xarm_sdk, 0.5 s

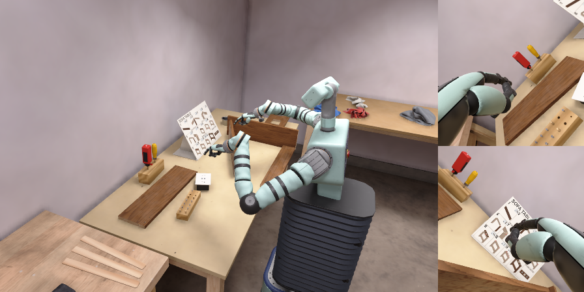R 540 -221 1013, 26 0 -97, 97 0 26, 0, tips 28 66 79, 24 92 102, 4 34 54. L 539 217 1013, 26 0 -97, -97 1 -26, 0, tips 27 -66 79, 24 -93 102, 5 -34 54. Base. Camera 23 1405 1787, 34 -81 -47, -92 -40 4
right.set_servo_cartesian([539.5, -221.3, 1012.7, 165.1, 0.2, 89.8])
right.set_gripper_position(0)
right.move_thumb(27.6, 65.6, 79.4)
right.move_index(24.4, 92.3, 102.0)
right.move_middle(4.2, 33.8, 54.3)
left.set_servo_cartesian([539.0, 217.2, 1013.4, -164.8, 0.0, -90.5])
left.set_gripper_position(0)
left.move_thumb(27.4, -65.9, 79.3)
left.move_index(24.1, -92.7, 102.0)
left.move_middle(4.7, -33.9, 54.0)
base.move(0.0, 0.0, 0.0)

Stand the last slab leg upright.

right.set_servo_cartesian([539.6, -220.2, 1013.0, 165.1, 0.2, 89.8])
right.move_thumb(27.6, 65.5, 79.4)
right.move_index(24.6, 92.9, 101.5)
right.move_middle(4.2, 33.4, 54.2)
left.set_servo_cartesian([539.1, 218.4, 1013.1, -164.8, 0.0, -90.5])
left.move_thumb(27.3, -65.9, 79.3)
left.move_index(24.2, -92.6, 102.1)
left.move_middle(4.6, -33.6, 54.0)
base.move(32.8, 133.5, 0.4)
